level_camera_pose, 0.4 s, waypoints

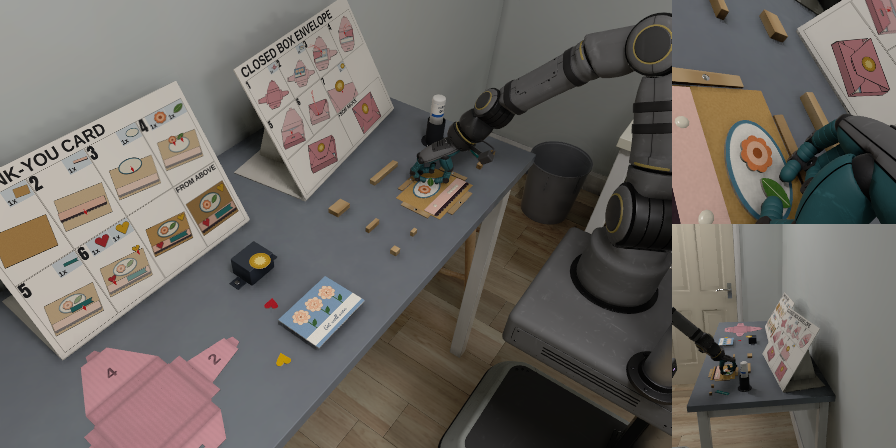R 204 764 937, 0 100 0, -99 0 13, 8, tips 15 24 91, 15 53 91, 5 37 55. Base. Camera 765, 0 69 73, 100 0 0
R551691484500600500401500513008t500500500i500500500m500500500 B500500500

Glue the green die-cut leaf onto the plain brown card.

R551690484500600500401500513007t499502500i500498500m500500505
